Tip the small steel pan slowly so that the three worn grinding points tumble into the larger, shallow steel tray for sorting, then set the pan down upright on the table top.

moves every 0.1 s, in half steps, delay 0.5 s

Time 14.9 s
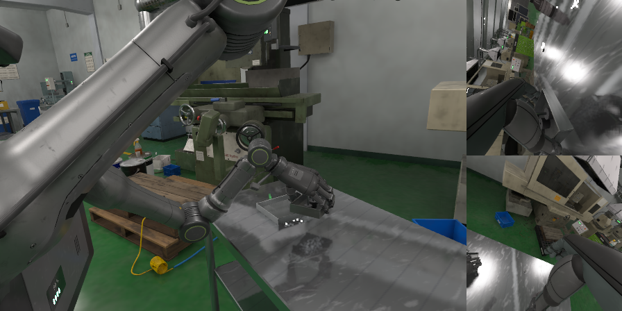C516 R561471390500600500597500525114t518487647i525624648m505625649r485625645l467623622e500480340 L553608470530583546416500554094t519499649i525387649m505386649r485389645l467388628e456617468

L478494541498480501500
L487494521
hold
hold
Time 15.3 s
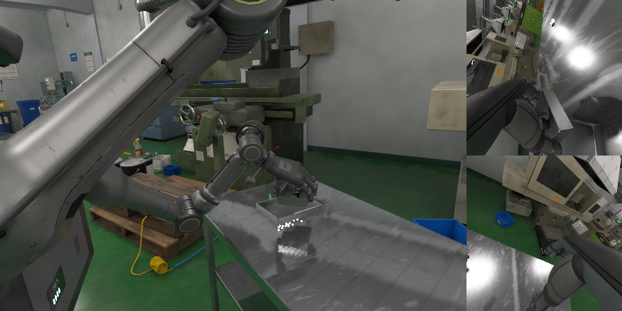C516 R561471390500600500597500525114t518487647i525624648m505625649r485625645l467623622e500480340 L545607485518585549406500534094t519499649i525387649m505386649r485389645l467388628e450615476

hold
L501490497497498502500
L502486499490494503500
L503480501483492503500
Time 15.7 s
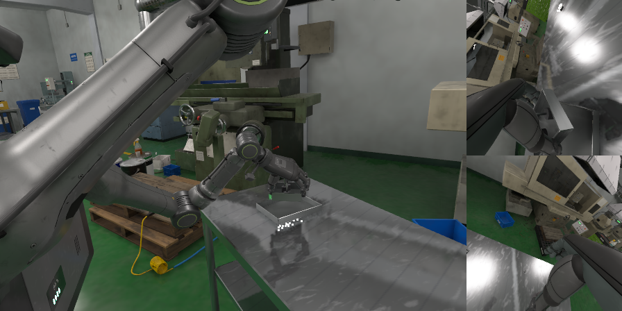C516 R561471390500600500597500525114t518487647i525624648m505625649r485625645l467623622e500480340 L541607493512586550403500523094t519499649i525387649m505386649r485389645l467388628e447613481

L504478502477488504500
L506476503471488503500t500466499
L506474503470486504500
L506478506470486504500
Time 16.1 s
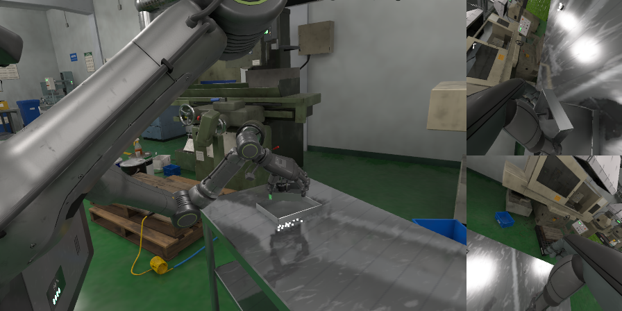C516 R561471390500600500597500525114t518487647i525624648m505625649r485625645l467623622e500480340 L541607493511587549403500522094t519499649i525387649m505386649r485389645l467388628e447613481

L506480506469486502500
L504482507469486502500
L504484507469486502500
L504486507469488502500
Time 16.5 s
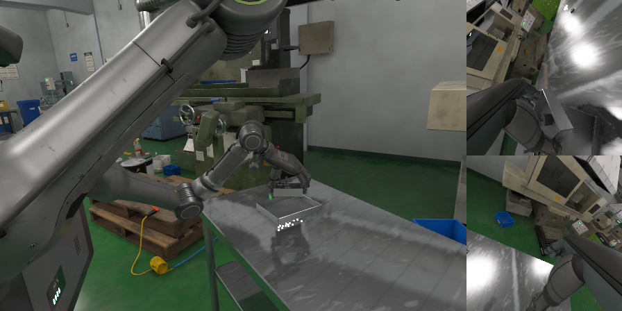C516 R561471390500600500597500525114t518487647i525624648m505625649r485625645l467623622e500480340 L542605493506593536401500516094t519499649i525387649m505386649r485389645l467388628e450607485

L504490507469488499500
L503490510469488499500
L503492510468486498500
L502492508468486498500
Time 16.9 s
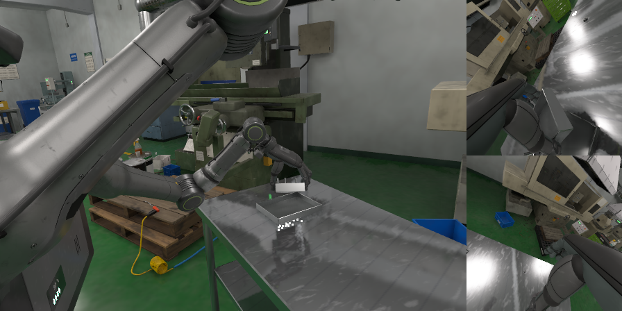C516 R561471390500600500597500525114t518487647i525624648m505625649r485625645l467623622e500480340 L543602494501599515400500506094t518499649i525387649m505386649r485389645l467388628e451599490

L501494509468488498500
L501494509470488497500
L502494511470488497500
L501496509470488497500
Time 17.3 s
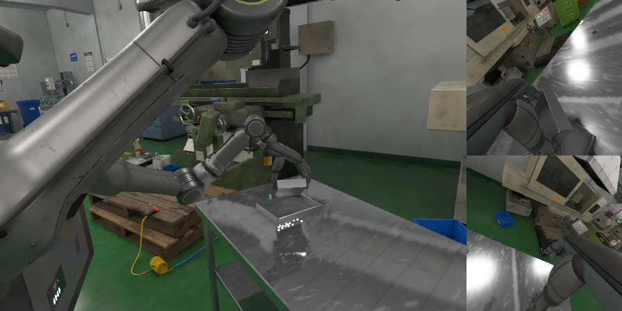C516 R561471390500600500597500525114t518487647i525624648m505625649r485625645l467623622e500480340 L544601495500600496400500499094t518499649i525387649m505386649r485389645l467388628e449595494

L499496510470490497500
L499496510469490495500
L499494510469490495500
L497494511469490495500
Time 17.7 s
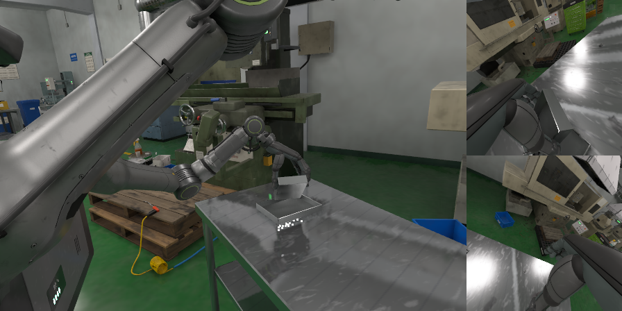C516 R561471390500600500597500525114t518487647i525624648m505625649r485625645l467623622e500480340 L545601496502598479400500493094t518499649i525387649m505386649r485389645l467388628e447593497

L497492511469490495500t503467499i499521502
L497494511468490493500
L496494509468492493500
L496496509470492492500
